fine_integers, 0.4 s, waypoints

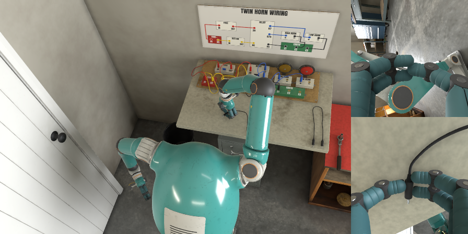R 457 -43 878, 0 0 -100, -56 -83 0, 6, tips 0 -13 129, 12 10 130, -12 10 130. L 23 370 455, -68 -63 -38, 24 29 -92, 0, tips 0 6 129, 12 -3 130, -12 -3 130. Base. Camera -509 -291 2340, 50 29 -82, 29 -94 -16
45731,-4342,87811,29987,-9234,-10,642,0,-1322,12881,1151,1015,13019,-1152,1045,13013,2334,36975,45501,-8617,-21064,13856,0,0,611,12874,1151,-270,12993,-1152,-257,13000,0,0,0

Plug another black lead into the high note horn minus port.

47580,-5441,91564,31037,-4250,-907,0,0,-761,12651,1152,565,12769,-1152,595,12763,2343,36977,45507,-8618,-21064,13855,0,0,612,12872,1151,-233,13018,-1151,-240,13001,-7,-2,0
